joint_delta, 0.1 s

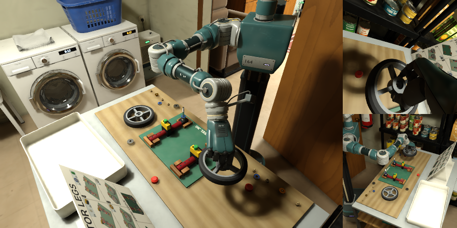R joints 87 28 -85 92 66 -62 36, 617 33 150, 1 0 -100, 85 53 1, 20, tips 15 23 124, 16 70 125, 6 45 63, -10 43 56, -22 41 51. Torso joints 690. Base. Camera 1060 118 703, -67 -39 -64, -47 88 -5

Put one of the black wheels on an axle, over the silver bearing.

R527563490626483452611485t502523494i502477493m500500500r500500500l500500500 T493
